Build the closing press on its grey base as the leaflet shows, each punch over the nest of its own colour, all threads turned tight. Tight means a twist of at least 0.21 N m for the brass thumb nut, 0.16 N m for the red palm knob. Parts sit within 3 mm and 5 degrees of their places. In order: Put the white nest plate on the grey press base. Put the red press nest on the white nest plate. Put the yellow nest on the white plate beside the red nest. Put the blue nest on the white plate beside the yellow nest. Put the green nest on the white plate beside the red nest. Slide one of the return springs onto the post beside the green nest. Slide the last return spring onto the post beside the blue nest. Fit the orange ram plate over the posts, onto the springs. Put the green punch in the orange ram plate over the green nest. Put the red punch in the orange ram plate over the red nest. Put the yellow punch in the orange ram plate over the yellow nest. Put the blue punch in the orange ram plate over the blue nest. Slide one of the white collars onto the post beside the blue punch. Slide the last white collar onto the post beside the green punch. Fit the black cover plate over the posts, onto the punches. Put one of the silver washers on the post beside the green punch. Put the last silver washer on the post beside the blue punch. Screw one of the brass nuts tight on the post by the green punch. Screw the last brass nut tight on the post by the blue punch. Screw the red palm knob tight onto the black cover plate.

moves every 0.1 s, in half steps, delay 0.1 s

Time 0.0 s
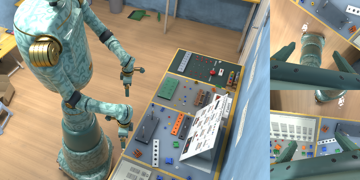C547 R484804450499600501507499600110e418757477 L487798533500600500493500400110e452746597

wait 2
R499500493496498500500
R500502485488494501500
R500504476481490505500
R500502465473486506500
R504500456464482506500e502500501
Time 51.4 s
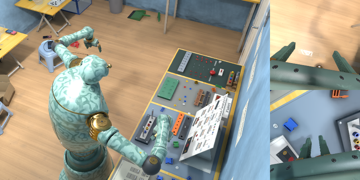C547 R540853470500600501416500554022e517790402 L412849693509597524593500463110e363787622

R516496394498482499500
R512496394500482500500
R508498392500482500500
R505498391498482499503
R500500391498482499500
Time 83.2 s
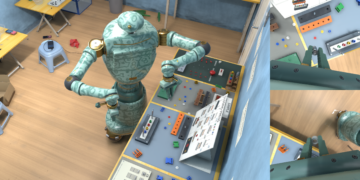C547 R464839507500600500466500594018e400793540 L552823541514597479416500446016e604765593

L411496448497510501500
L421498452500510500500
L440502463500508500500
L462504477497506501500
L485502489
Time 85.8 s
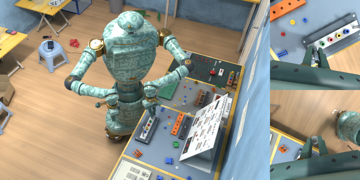C547 R464839507500600500466500594018e400793540 L527854526512596476410500455016e582786575

hold
hold
L499500502500500500510
L499500502500500500508
hold
hold
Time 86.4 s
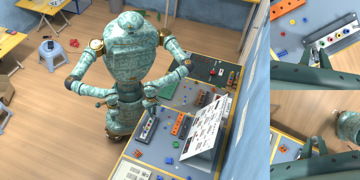C547 R464839507500600500466500594018e400793540 L527854526512596476410500455024e582786575

L502496501
L502484501
L499466502
L499444506
L502424510500498500500
L510412522502496501500
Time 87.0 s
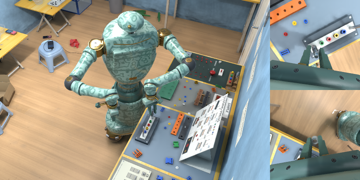C547 R464839507500600500466500594018e400793540 L527847527512596476410500456024e583781575

L521408536502494501500
L540418548500492500500
L558432561501490498500
L571450566503490499500
L580464566502488501500
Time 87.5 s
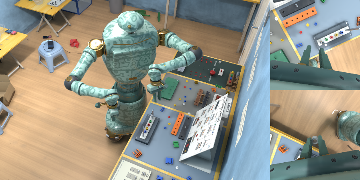C547 R464839507500600500466500594018e400793540 L534826535512596477413499451024e593764583

L587476567500488500500
L589486566501488498500e567502580
L590492564503488499500
L593498563503488499500
L595502562503488499500
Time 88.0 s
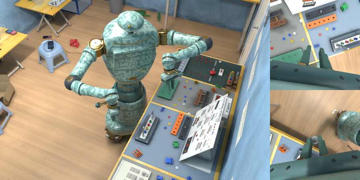C547 R464839507500600500466500594018e400793540 L558818555515596478419499441024e612761605

L594504559503490499500
L594506559501490498500
L597510558501488498500
L597512558503488499500
L597514558503490499503
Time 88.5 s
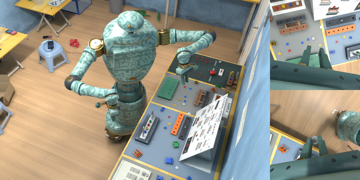C547 R464839507500600500466500594018e400793540 L584819570517596480425499433024e624769635

L597516558500490500500
L598516556501488498500
L596516555501488498500
L596518555501490498500
L596520555501490498500e475532572
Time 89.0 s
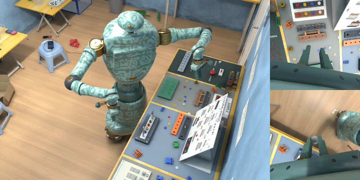C547 R464839507500600500466500594018e400793540 L610823585518597482432499426027e623780664

L596522555501490498500e473532562
L595522553501490498500e476528550
L595522553501490498500e478522540
L596522555501490498500e480518535
L594524555501490498500e483514528
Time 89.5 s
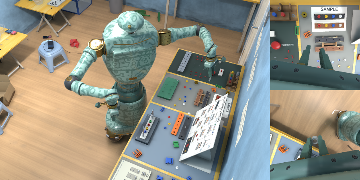C547 R464839507500600500466500594018e400793540 L636829600520597484439499421027e616788680

L597526554500488500500e488514517
L597526554500488500500e492516509
L594526555501490498500e497510503
L592526554501490498500e502506495
L593528552501490498500e504504491
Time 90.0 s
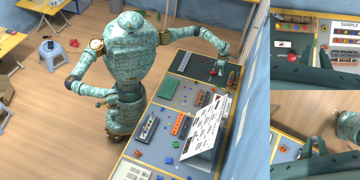C547 R464839507500600500466500594018e400793540 L662836614521597486447499415027e614791684

L593530552501490498500e506504485
L594530555501490498500e513500475
L592532554501490498500
L587532549502490496500
L578532545502492496500
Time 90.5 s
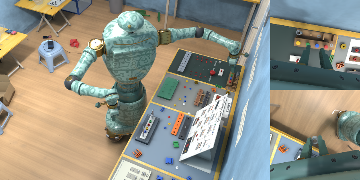C547 R464839507500600500466500594018e400793540 L687845629522597488455499411027e617791678

L562526538499494497500
L541518527499494497500
L522510514
hold
hold
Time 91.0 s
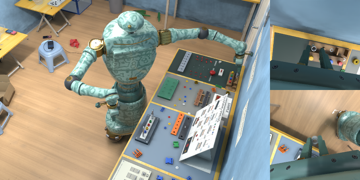C547 R464839507500600500466500594018e400793540 L701851637523597489460499408027e621787669

hold
L499510502501500498500
L498522504503500499500
L498528504e504490491
L499528502e503488488
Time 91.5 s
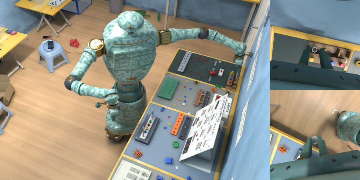C547 R464839507500600500466500594018e400793540 L701853637524597490460500408027e621787668

L500524500e504492486
L499518502e502496490
L500510500
L500502500
hold
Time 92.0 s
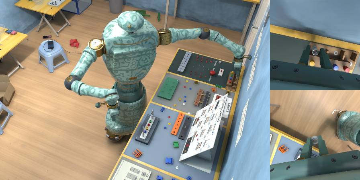C547 R464839507500600500466500594018e400793540 L701860637524597490460501408027e622785665

L500498500498500499473
hold
hold
hold
hold
L499500502
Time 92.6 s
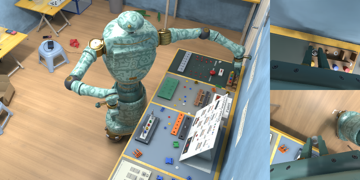C547 R464839507500600500466500594018e400793540 L701860637524596490460500408016e622785665

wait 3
L500480500
L496460498e496494520
L488450493
L476450485502502501500
L454454465500506500500
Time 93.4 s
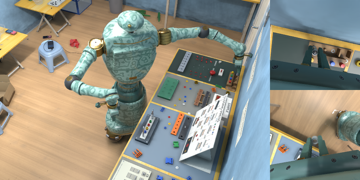C547 R464839507500600500466500594018e400793541 L700853637524597490460500408016e621784669

L434460447500510500500
L422464439500512500500
L416472437499512502500
L413478433499512502500
L415480434501510503500
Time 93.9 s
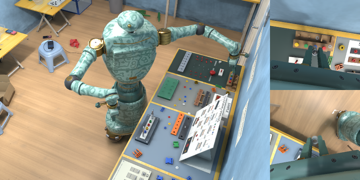C547 R464839507500600500466500594018e400793541 L683842623524596488453501412016e617785680

L413482433501510503500
L413484433499512502500e503500493
L413486433498512504500e506502485
L413486433498512504500e510496476
L412488433501512503500e514492469
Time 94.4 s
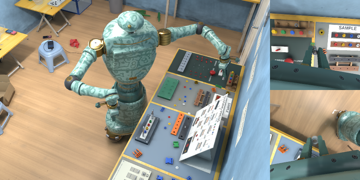C547 R464839507500600500466500594018e400793540 L660837605523596486444501417016e617784679

L412488433501512503500
L413488433499512502500
L413488433499512502500
L413488435499512502500
L415490436499512502500
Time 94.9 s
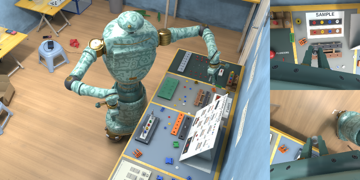C547 R464839507500600500466500594018e400793540 L639834589521596484436501423016e622781668

L417490435500512500500
L415488434500512500500
L415490436499512502500
L415490436499512502500e502482411
L413490433500512500500
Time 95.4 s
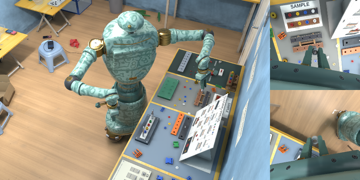C547 R464839507500600500466500594018e400793540 L613831569518597482427501431016e625779648

L415488434500510500500
L415490436499510502500
L416492437499512502500
L416492437499512502500
L415492434498512499500
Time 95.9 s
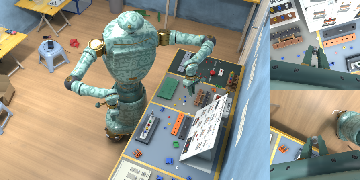C547 R464839507500600500466500594018e400793540 L590829551516597481421501439016e622774622

L415492434498512499500
L415492434497512501500
L415492436499512502500
L416492437499512502500
L415492434497510501500
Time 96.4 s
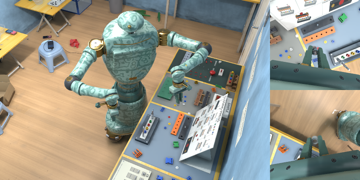C547 R464839507500600500466500594018e400793540 L566827533514597479414501448016e609771597

L417492435498510499500
L417492435498512499500
L415494434497512501500
L415496434497512501500
L417496435497512501500
